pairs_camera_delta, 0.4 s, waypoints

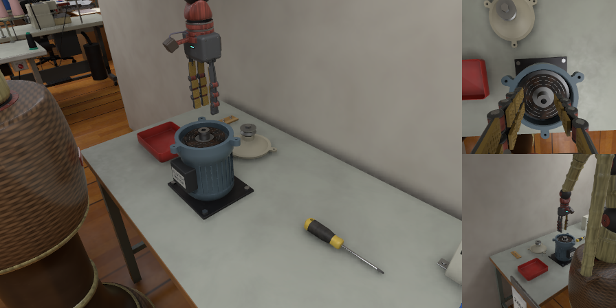R -62 -134 847, 5 83 56, 61 42 -67, 50. Base. Camera 623, -5 -83 -55

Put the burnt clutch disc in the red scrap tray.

position x=-12 y=+9 z=-20 rotation rx=-0.6 ry=-0.2 rz=+0.5 | base forward=+0 left=+0 turn_left=+0.0
